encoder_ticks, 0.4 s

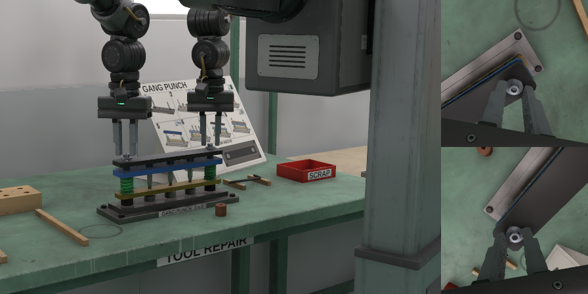R joints 97 15 -115 117 -67 -4 65, 424 -122 1011, 0 0 -100, 82 57 0, 21. L joints 98 11 -117 99 -63 4 -67, 497 97 1012, 0 0 -100, 90 43 0, 22. Torso joints 873. Base. Camera -500 1135 1293, 57 -80 -19, -81 -58 1
3152,2224,741,3384,1290,2001,2782,21,3165,2172,717,3179,1326,2094,1285,22,873,0,0,2048

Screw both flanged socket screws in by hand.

3179,2212,704,3387,1329,2010,2128,21,3122,2188,792,3167,1249,2068,1924,22,872,0,0,2048
